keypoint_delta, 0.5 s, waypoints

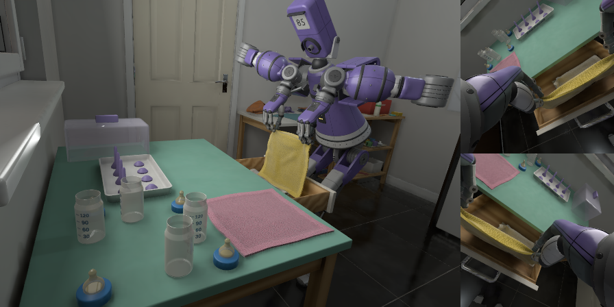R 205 228 1111, 18 98 10, -87 21 -46, 1, tips 17 42 123, 21 58 126, 4 58 126, -13 51 122. L 295 227 941, 18 98 10, 86 -21 46, 0, tips 17 -43 123, 25 -59 126, 4 -56 125, -12 -51 122. Base. Camera 1142, 2 30 95, 100 -7 0

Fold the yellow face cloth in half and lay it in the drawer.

R500500500496501498504499502t502526487i499482493m500491495r500500500 Lt502474487i496519492m501508496r500500500 B500499500
